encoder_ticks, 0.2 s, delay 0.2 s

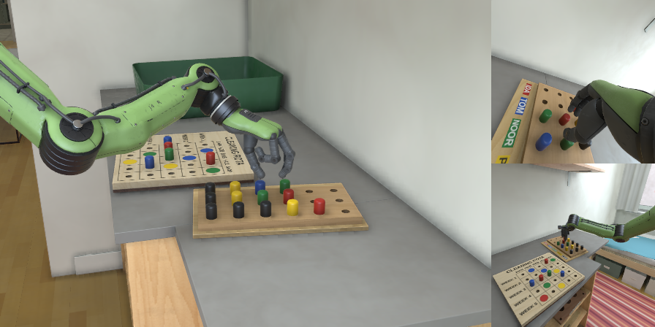R joints 15 47 88 -84 67, 498 -577 888, 7 -21 -98, 31 -92 22, 32, tips 14 23 124, 24 70 125, 7 70 126, -10 40 66. Torso joints 680. Base. Camera -363 -1194 1299, 73 58 -35, 62 -79 -1
2213,2577,3051,1094,2808,32,14,23,124,24,70,125,7,70,126,-10,40,66,680,0,0,2048

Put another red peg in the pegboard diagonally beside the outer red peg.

2312,2600,2820,1224,2771,32,15,23,124,24,69,125,7,71,126,-10,40,66,680,0,0,2048
